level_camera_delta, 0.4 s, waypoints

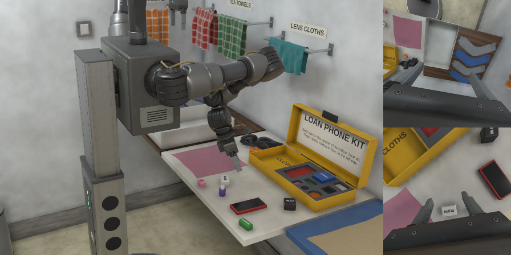R 186 774 1451, 37 93 1, 2 0 -100, 69. L -62 330 2010, 0 100 0, -43 0 90, 110. Base. Camera 1648, 0 39 92, 100 -1 0

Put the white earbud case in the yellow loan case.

R450532504500500500500 L500500499500500500500 B500500500
